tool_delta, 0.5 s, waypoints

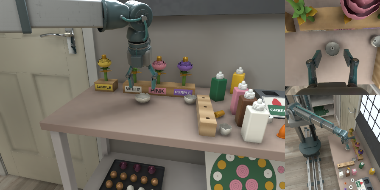R -3 209 604, 6 97 25, 97 0 -23, 66. Base. Camera 1077, -1 38 92, 100 1 0

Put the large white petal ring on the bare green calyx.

R488500542 B500500500
